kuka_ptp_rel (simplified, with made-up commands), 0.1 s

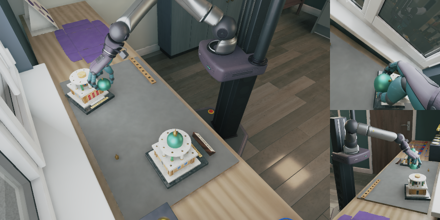R joints 36 60 71 88 -83 43 42, 661 95 162, 0 0 -100, 97 25 0, 50, tips 14 14 124, 24 78 125, 6 79 125, -10 43 56, -22 41 51. Torso joints 656. Base. Camera 603 901 798, -18 -66 -73, -96 27 -1

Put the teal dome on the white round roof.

PTP_REL {A1 0.53, A2 1.13, A3 1.09, A4 -3.51, A5 1.98, A6 1.36, A7 -4.77}
GRIP(35.2)
